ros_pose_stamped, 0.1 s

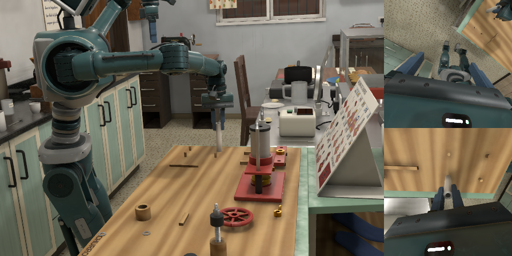R 516 -58 984, 0 0 -100, -99 10 0, 18. L 316 157 1295, 0 0 -100, 0 -100 0, 110. Base. Camera 243 -1668 1442, 11 96 -27, 99 -13 -6
right_pose: {position: {x: 0.5157, y: -0.0577, z: 0.9837}, orientation: {x: 0.670, y: -0.742, z: 0.000, w: 0.000}}
right_gripper: {position: 0.0180}
left_pose: {position: {x: 0.3159, y: 0.1570, z: 1.2947}, orientation: {x: 1.000, y: 0.001, z: 0.000, w: 0.001}}
left_gripper: {position: 0.1100}
base: {forward: 0.0000, left: 0.0000, turn_left: 0.000}

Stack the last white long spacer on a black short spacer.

right_pose: {position: {x: 0.5157, y: -0.0577, z: 1.0097}, orientation: {x: 0.670, y: -0.742, z: 0.000, w: 0.000}}
right_gripper: {position: 0.0092}
left_pose: {position: {x: 0.3160, y: 0.1569, z: 1.2944}, orientation: {x: 1.000, y: 0.001, z: 0.000, w: 0.001}}
